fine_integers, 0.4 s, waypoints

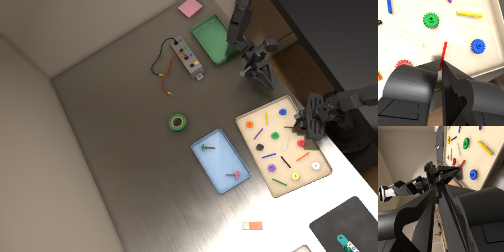R 384 15 104, -16 96 -22, 26 -17 -95, 18. L 364 149 19, 42 -23 -88, -52 -86 -2, 3. Camera 638 571 1188, 3 -45 -89, -90 38 -23
38370,1515,10415,-17540,-3538,-438,1777,36402,14939,1866,28290,-7928,7254,330

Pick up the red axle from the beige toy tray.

38353,1496,10416,-17620,-3490,-248,1777,36919,13602,5423,25940,-11239,9073,0
